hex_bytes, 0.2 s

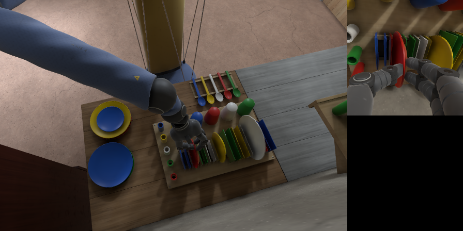R 92 769 199, 34 93 -16, 91 -27 32, 0, tips 0 -12 176, 15 10 177, -15 10 178. Base. Camera 927, 1 92 39, 100 -1 0

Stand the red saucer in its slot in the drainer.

7F77F985198D7F7808FFF8008008008008008008008008008008007FD
